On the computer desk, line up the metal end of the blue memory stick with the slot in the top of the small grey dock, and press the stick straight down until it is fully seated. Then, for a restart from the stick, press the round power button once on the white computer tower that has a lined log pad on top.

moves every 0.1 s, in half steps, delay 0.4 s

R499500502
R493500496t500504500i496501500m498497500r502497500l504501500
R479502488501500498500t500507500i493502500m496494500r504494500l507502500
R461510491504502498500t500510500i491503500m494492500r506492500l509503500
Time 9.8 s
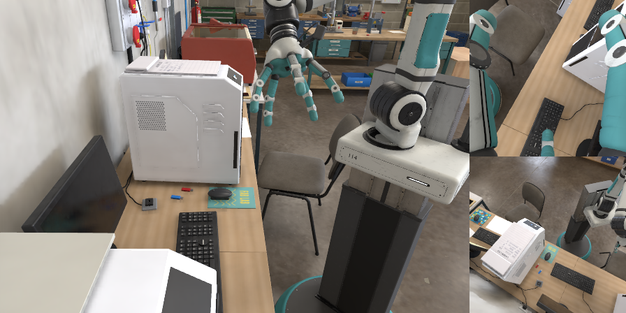C529 R534558418512573433408533520158t500410647i585472647m553573647r447573647l415472647e624489477

R441520506508508498500t500510500i490503500m494492500r506492500l510503500
R431528527514516504500t500509500i490503500m494492500r506492500l510503500
R431534548519522511500t500506500i490504500m494491500r506491500l510504500
R436538563525526521500t500505500i490504500m494491500r506491500l510504500
R441540570531528530500t500505500i490504500m494491500r506491500l510504500
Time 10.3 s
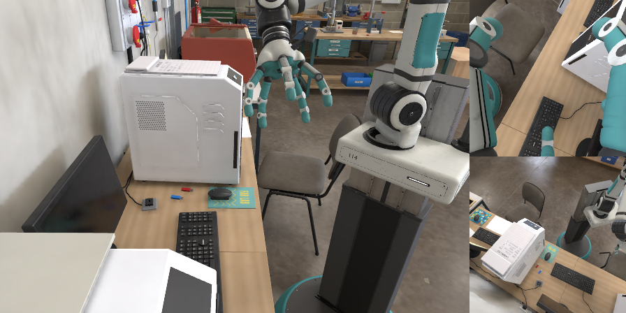C529 R528560417512575434409534522146t500419647i577475647m548565647r452565647l423475647e619489476

R447540573534526538500t500507500i490503500m493491500r507491500l510503500
R450540575533522542500t500507500i489503500m493491500r507491500l511503500
R451540578532520544500t500508500i489503500m493491500r507491500l511503500
R450540580533518542500t500508500i489503500m493491500r507491500l511503500
R451542581530514536500t500509500i489504500m493491500r507491500l511504500
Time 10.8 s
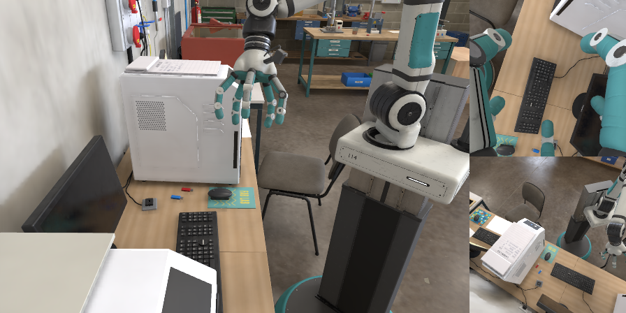C529 R509571432487587452412512547118t500429647i562480647m539553647r461553647l438480647e614489475

R451542581526512527500t500509500i489504500m493490500r507490500l511504500
R453542582522512517500t500509500i495502500m497495500r503495500l505502500
R453542582518514508500t500510500i495502500m497496500r503496500l505502500
R452542583511518504500t500510500
R451544585506520501500t500503499i494502498m496495498r504495498l506502498
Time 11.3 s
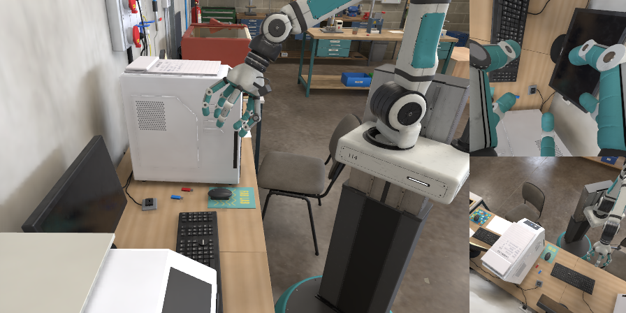C529 R495582454451585482424468556088t500442647i546485647m529540647r471540647l454485647e619489476

R454544584500524500500t500512497i481506494m489484494r511484494l519506494
R454544584497526501500t500503500i500499500m501500500r499500500l500499500
R456544585495528501500t500506499i496501499m497496499r502496499l504501499
R456544585493528500500t500498502i510497503m506508503r494508503l490497503
R457544584493528496500t500499500
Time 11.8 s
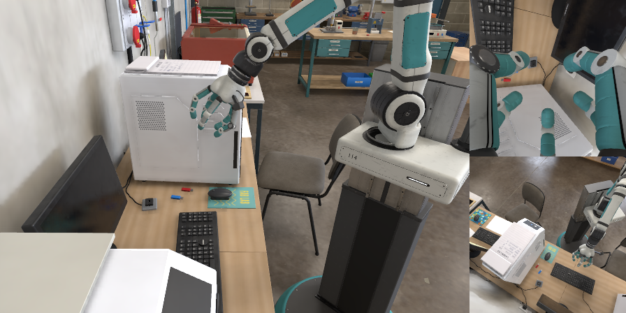C529 R482594476446584499434458563068t500454647i538488646m524533646r476533646l462488646e606490476

R457544584493528489500
R455544583492526482500t500499500
R455544583491526476500
R455546583490526473500
R453546582489524471500
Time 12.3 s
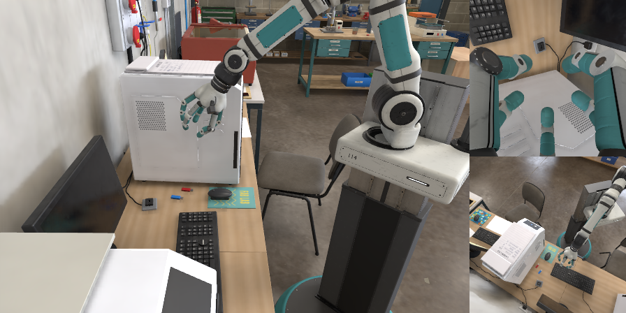C529 R470606499449586507452464580065t500459646i538488647m524532647r476532647l462488647e587495480

R456546576489522471500
R459546571491522472500
R462542566492520474500
R464540558493518480500
R466538555493516484500
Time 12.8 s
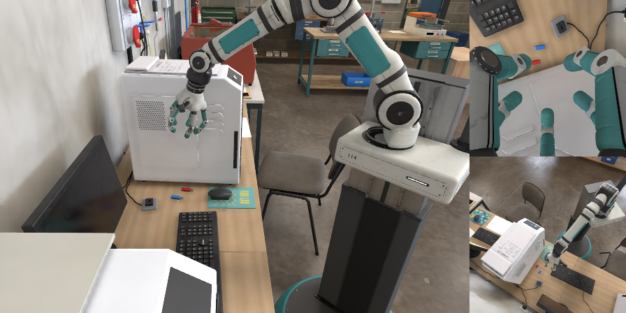C529 R458620522474596507466484593068t500458647i540487647m525534647r475533647l460487647e564509491

R469538549495514488500
R472538544498512492500
R476536534499512495500
R480532523499510497500
R487524515
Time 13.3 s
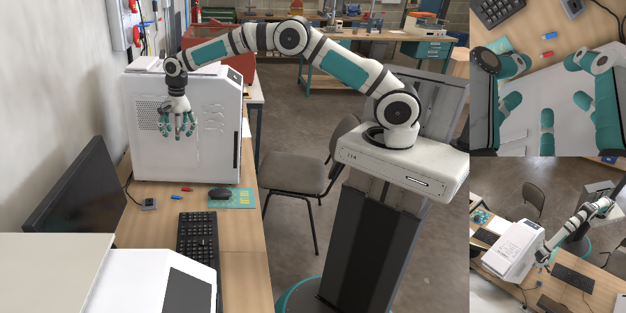C529 R449632538496600501480498598068t500458647i540487647m525534647r475533647l460487647e545537503

R496510507500502500500
hold
R503496499
hold
hold
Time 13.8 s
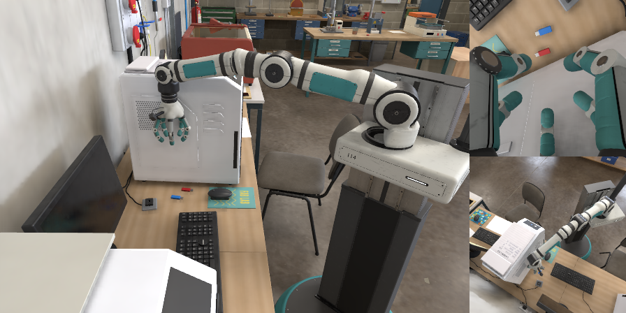C529 R443641546500600500488500599068t500458647i540487647m525534647r475533647l460487647e537562508

hold
hold
R505496499
R507494500
hold
hold
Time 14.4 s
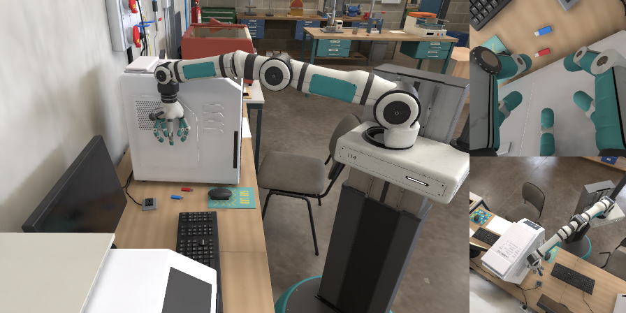C529 R443641546500600500489500599068t500458647i540487647m525534647r475533647l460487647e537564508

R503498499
hold
R503500499
R503506499e502510501
R504516500e502520501
R505528499e500530500
